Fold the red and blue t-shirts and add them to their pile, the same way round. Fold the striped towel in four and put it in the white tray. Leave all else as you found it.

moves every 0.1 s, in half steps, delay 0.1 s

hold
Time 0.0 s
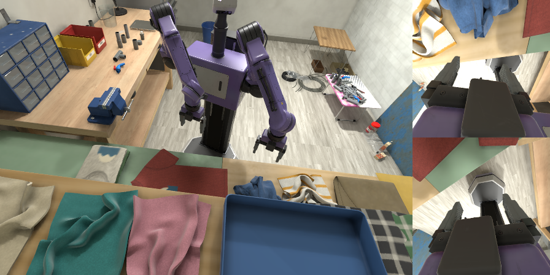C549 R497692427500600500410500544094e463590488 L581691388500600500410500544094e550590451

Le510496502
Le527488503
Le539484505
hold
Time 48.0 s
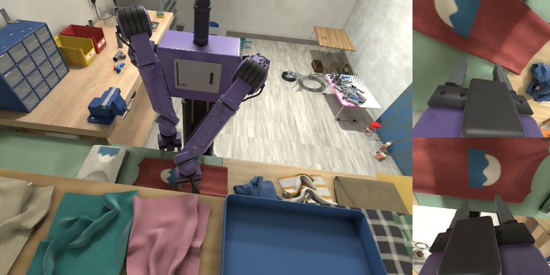C549 R475703392502600494402501482060e452571420 L496704356502599511598496518060e541593392

R500500500e441516480
Re434520479
R507500502499504501503e450518481 L496500501500504500500
R531508507496518501500e512510489 L480506505499518501500
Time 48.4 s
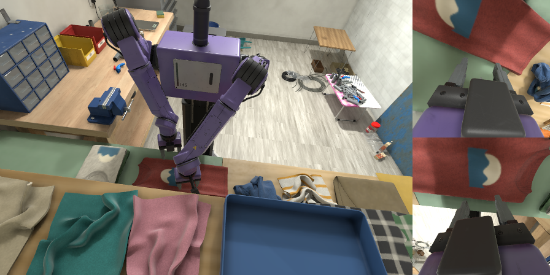C549 R475703392502600495402502482060e443574417 L495704356501599511598497518060e542594392

R555514512494532500500 L464512508500530503503
R569516516493538501500 L458514511500538506500
R566516516494534503500e597502514 L464512508500534506500
R543512512496522501500e543510499 L477508505498522504500
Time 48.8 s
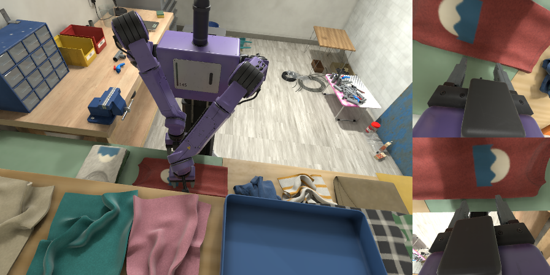C549 R483705393500600491400500499063e450575416 L490706357501599511600498501063e539596392

Re484516482 L487504504
Re445522469 L493502501
Re429528464
R506502500500504500500e449528471 L494502500500504500500
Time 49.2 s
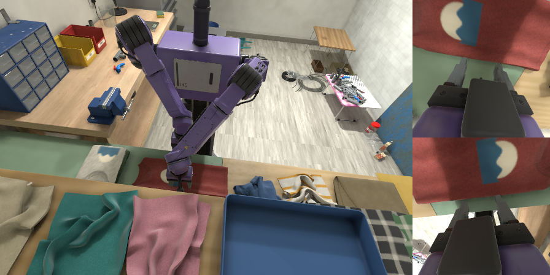C549 R487707395499600490400500506063e452577415 L488707358501599510600500494063e538598391

R521506502500510500500e491520484 L491506502501510501500
R522506504499512501500e516510494 L490506504501510501500
Re518502499
hold
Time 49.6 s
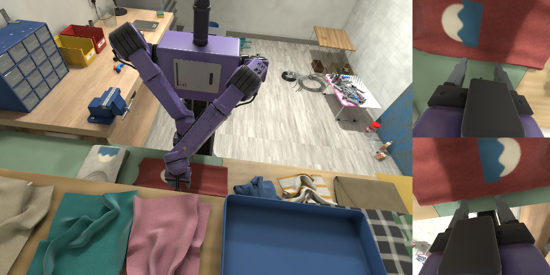C549 R490707395499599490401500511063e448581411 L486707358501599511599500489063e538599391

L497500500
R500500500
hold
R501502499500500500503 L501502501
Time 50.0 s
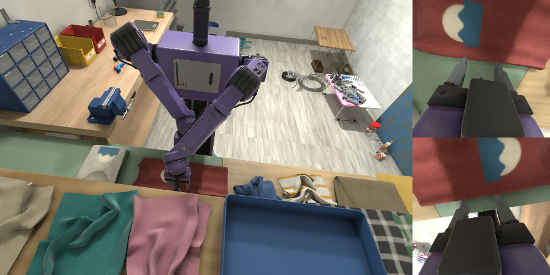C549 R490707395499599490401500512063e449581411 L486708358501599511599500489063e537600391

R501510499 L503508503
R502520496 L503518503497502500504
R502532493501500499500 L504532504
R503540492501500499503 L505540506
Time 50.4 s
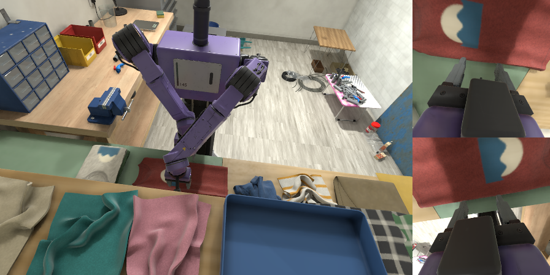C549 R490710395498599490401500512066e450582411 L486709359501599510599500488067e537600391

R505544490 L505546506
R505546490501500499500e514538479 L504546507499500501504
R503542492e500542476 L505544509
R503538492501500499503e487544474 L504538507497500500500
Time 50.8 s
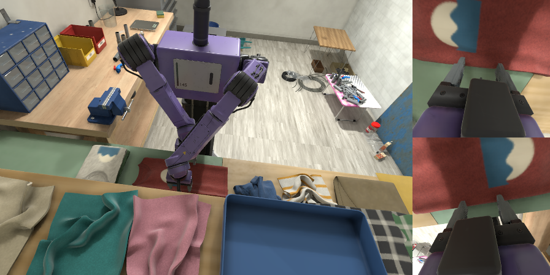C549 R491718393499600491401500512069e453589406 L487718360501600509599500488071e536605390

R502530493e490536480 L503530506
R502524496 L503522503
hold
L501506501
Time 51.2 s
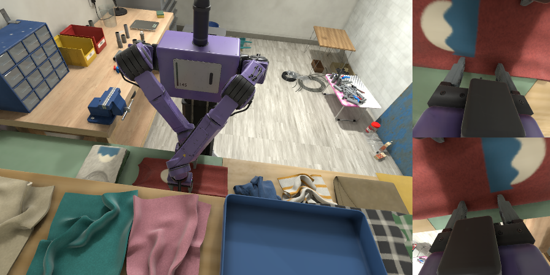C549 R491723392500600491401501512072e452594404 L487722361501600508599500488071e535607390

hold
R500500500
L500500500
hold
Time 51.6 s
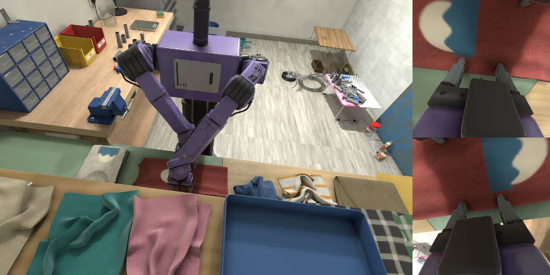C549 R491723392500600491401501512072e452594404 L488723361501600508599500488071e535607390

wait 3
R500502500 L500502500
R500504500 L500504500
R500506500 L500506500
R500506500 L501508501
R500506497 L500508503
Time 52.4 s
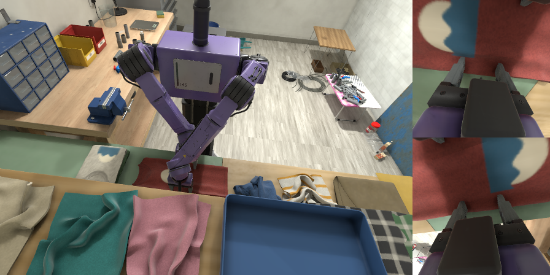C549 R491723392500600491401501512072e452595403 L488723361501600508599500488071e535608389

R500508497 L500508503
R500508500 L499508501
R500508500 L500508500
R500506500 L500508500
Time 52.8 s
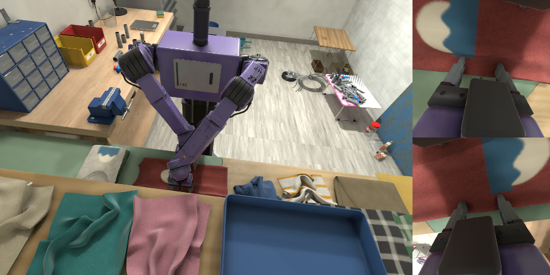C549 R491725392499600491401500512072e453596403 L488725361501600508599500488071e534609389

R500506500500498500492 L500508500500500500496
R500506500 L500506500500500500493
hold
R500504500500500500503
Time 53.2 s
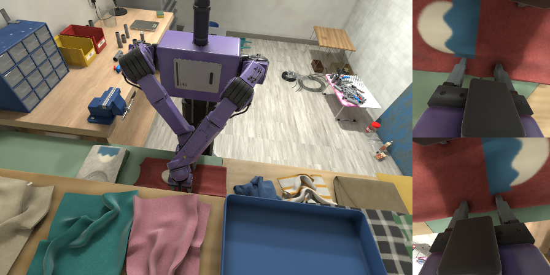C549 R491725392500600491401501511064e453596403 L488725361501600508599500488065e534609389

L500506500500500500497
R500506500500500500493 L500506500500500500496
hold
hold
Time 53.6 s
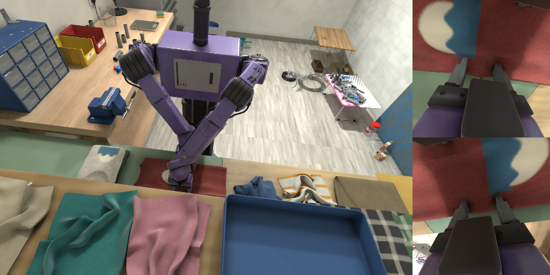C549 R492725392500600491401501511060e453596403 L488725361501600508599500488061e534609389

R499506499500500500497 L501506501503500500496
R499506499500500500496 L501508501
R499506499500500500495 L500508500501500499492
L500506500
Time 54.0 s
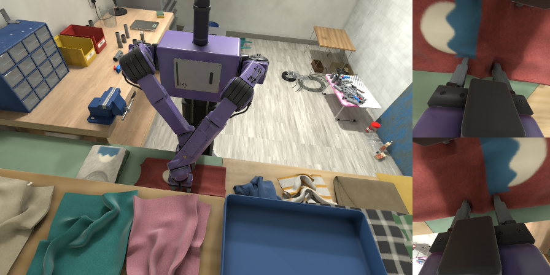C549 R492725392500600491401501511056e453596403 L488725361501600508599500488057e534610389

R499506499500500500497 L500506500500500500500
hold
R499506499500500500497
L500508500501500499497
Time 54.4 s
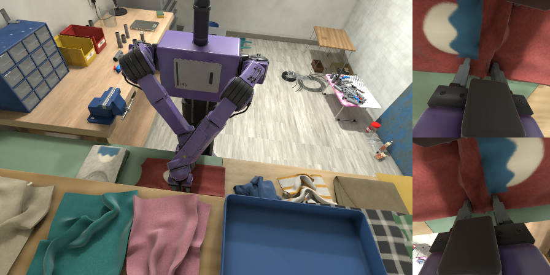C549 R492725392500600491401501511048e453596403 L488725361501600508599500488050e534609389

hold
L500506500
R500506500500500500492 L500506500501500501495
hold
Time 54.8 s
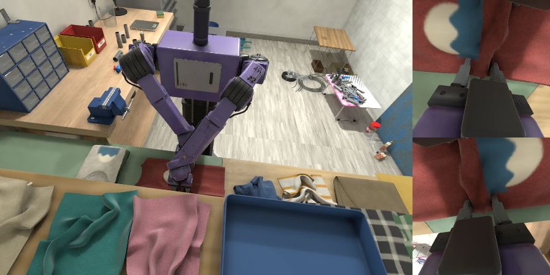C549 R491725392500600491401501511048e453596403 L487725361501600508599500488047e534610389

L501508499500500500495
R499506499501500501496
L501506499
hold
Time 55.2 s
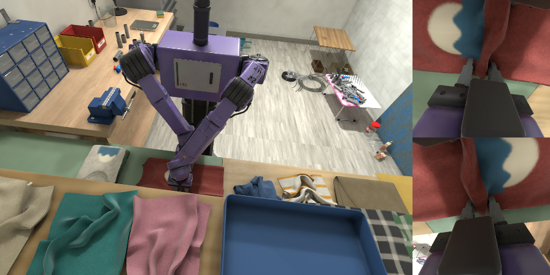C549 R492725392500600491401501512036e453596403 L487725361501600508599500488038e534609389

R499506499500500500496 L500506500501500499492
hold
R499506499500500500495 L500508500
L500508500501500501496
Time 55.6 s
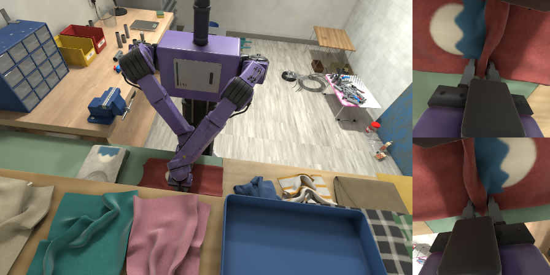C549 R492725392500600492401501512028e453596403 L488725361501600508599500488030e534609389

R500506500500500500497
hold
R500506500500500500497 L503506500501500499496
R499506499
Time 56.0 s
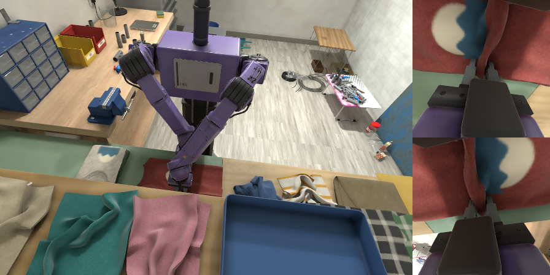C549 R492725392500600491401501512026e453596403 L487725361501600508599500488027e534609389

R499506499500500500491 L500508500501500499492
hold
R499506499500500500497 L500506500500500500496
hold
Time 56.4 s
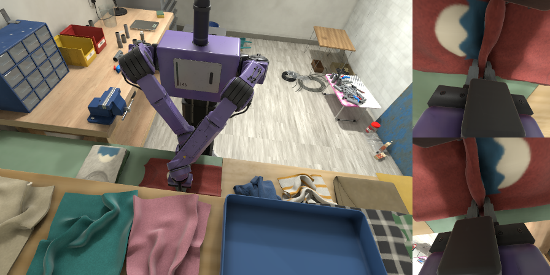C549 R492725392500600491401501512016e453596403 L488725361501600508599500488016e534610389

R499506499500500500493 L500508500500500500493
L500508500500500500493
hold
hold
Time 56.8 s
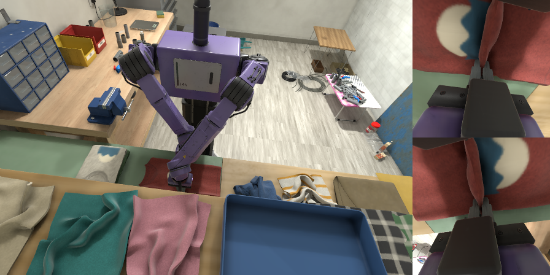C549 R492725392500600491401501512010e453596403 L488725361501600507599500488008e534609389

L500506500503500500497
hold
L500508500
hold
hold
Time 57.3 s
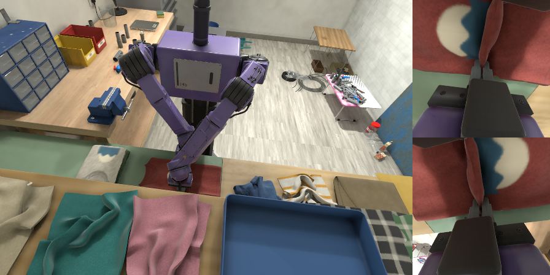C549 R492725392500600491401501512010e453596403 L488725361501600508599500488007e534610389

hold
hold
hold
hold
hold
L500506500
hold
L500508500
hold
hold
hold
L500506500
hold
L500508500
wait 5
L500506500
hold
L500508500
hold
hold
hold
L500506500
hold
L500508500
hold
hold
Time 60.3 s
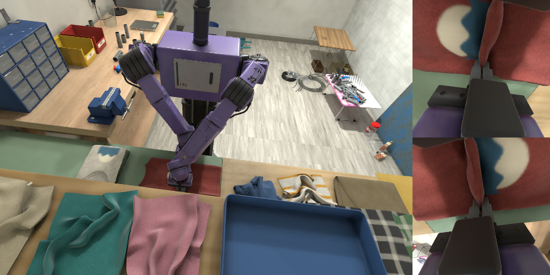C549 R492725392500600491401501512010e453596403 L488725361501600508599500488007e534610389

hold
hold
hold
hold
L500506500
hold
L500508500
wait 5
L500506500
R499506499501498501495
R499504499501498501495 L500508500
R499506499
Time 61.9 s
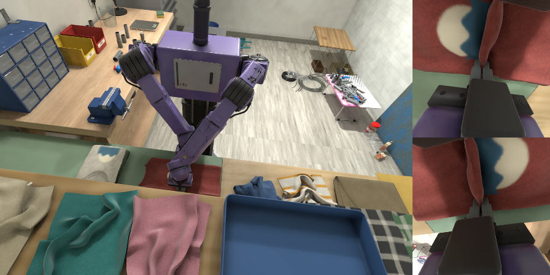C549 R492725392500600492401501512008e453596403 L488725361501600508599500488007e534610389

R499506499499500501500
hold
hold
hold
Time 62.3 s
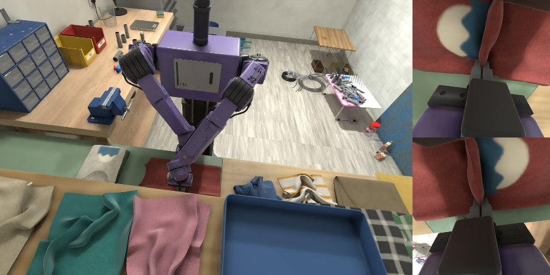C549 R492725392499600491401500511008e453596403 L488725361501600508599500488007e534610389

L500506500
R499500499 L501500499
R497494500 L501494499
R497482500 L501482499
R499470501 L500470500
